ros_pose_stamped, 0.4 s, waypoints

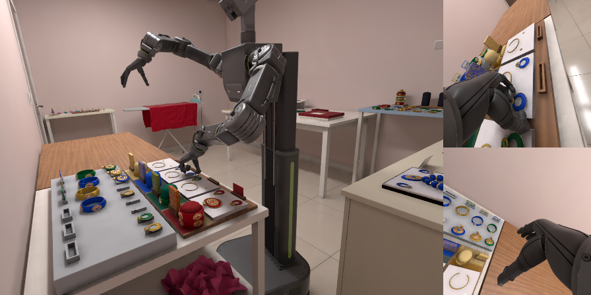R 531 -166 375, 0 0 -100, 100 0 0, 81, tips 13 -10 103, 18 89 104, 3 90 105, -11 90 102, -24 88 86. L 359 37 -14, -1 2 -100, -75 66 2, 26, tips 13 -13 91, 13 -66 92, 6 -37 62, -8 -34 56, -18 -33 50. Base. Camera 554 1036 378, -31 -91 -27, -94 34 -5
right_pose: {position: {x: 0.5308, y: -0.1658, z: 0.3746}, orientation: {x: -0.708, y: -0.707, z: 0.001, w: 0.001}}
right_gripper: {position: 0.0806}
right_thumb: {thumb_x: 0.0125, thumb_y: -0.0104, thumb_z: 0.1033}
right_index: {index_x: 0.0177, index_y: 0.0890, index_z: 0.1043}
right_middle: {middle_x: 0.0033, middle_y: 0.0896, middle_z: 0.1053}
right_ring: {ring_x: -0.0105, ring_y: 0.0899, ring_z: 0.1022}
right_little: {little_x: -0.0237, little_y: 0.0878, little_z: 0.0858}
left_pose: {position: {x: 0.3595, y: 0.0366, z: -0.0135}, orientation: {x: 0.415, y: -0.910, z: -0.009, w: 0.002}}
left_gripper: {position: 0.0262}
left_thumb: {thumb_x: 0.0130, thumb_y: -0.0127, thumb_z: 0.0907}
left_index: {index_x: 0.0134, index_y: -0.0663, index_z: 0.0917}
left_middle: {middle_x: 0.0056, middle_y: -0.0368, middle_z: 0.0621}
left_ring: {ring_x: -0.0079, ring_y: -0.0335, ring_z: 0.0558}
left_little: {little_x: -0.0182, little_y: -0.0328, little_z: 0.0497}
base: {forward: 0.0000, left: 0.0000, turn_left: 0.000}

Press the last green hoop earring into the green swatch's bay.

right_pose: {position: {x: 0.5313, y: -0.1651, z: 0.3745}, orientation: {x: -0.708, y: -0.706, z: 0.001, w: 0.000}}
left_pose: {position: {x: 0.3568, y: 0.0588, z: -0.0055}, orientation: {x: 0.413, y: -0.908, z: -0.063, w: 0.026}}
left_gripper: {position: 0.0279}
left_thumb: {thumb_x: 0.0122, thumb_y: -0.0113, thumb_z: 0.0907}
left_index: {index_x: 0.0126, index_y: -0.0680, index_z: 0.0917}
left_middle: {middle_x: 0.0056, middle_y: -0.0368, middle_z: 0.0623}
left_ring: {ring_x: -0.0080, ring_y: -0.0334, ring_z: 0.0558}
left_little: {little_x: -0.0181, little_y: -0.0328, little_z: 0.0497}
base: {forward: 0.0001, left: -0.0004, turn_left: -0.001}
